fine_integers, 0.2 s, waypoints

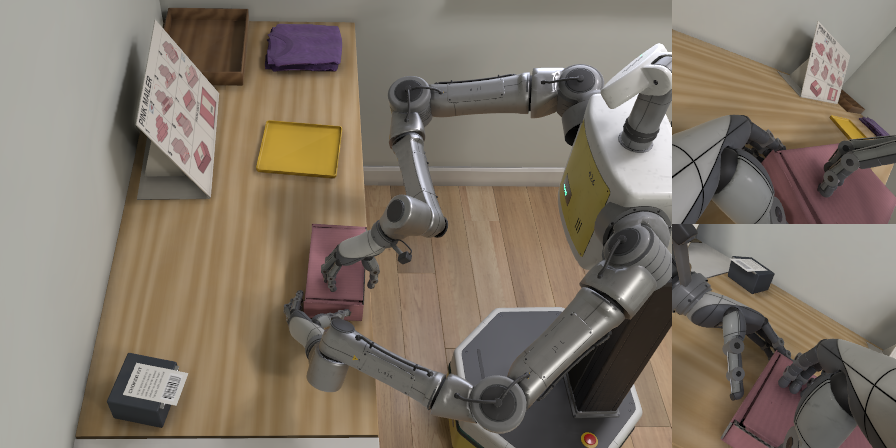R 616 84 864, 1 12 -99, 100 -5 0, 70, tips 12 7 134, 25 92 135, 7 94 134, -11 94 132. L 684 116 832, -44 -80 -41, -90 42 16, 103, tips 9 8 134, 25 -111 135, 6 -111 135, -12 -111 132. Base. Camera 727 1115 2292, -4 -65 -76, -100 3 3
61612,8361,86449,-22176,-21072,-1334,6990,1151,722,13368,2477,9243,13543,700,9422,13433,-1105,9382,13165,68368,11560,83167,11801,-16581,5716,10295,898,837,13354,2505,-11065,13537,600,-11092,13506,-1185,-11116,13154,0,0,0

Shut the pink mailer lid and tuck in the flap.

61648,8316,86053,-21958,-20801,-762,7736,1092,507,13417,2442,9644,13536,629,10064,13510,-1103,9802,13161,68576,11515,83151,11810,-16584,5713,10236,888,840,13403,2529,-11038,13515,600,-11071,13508,-1181,-11134,13151,-3,-3,-3
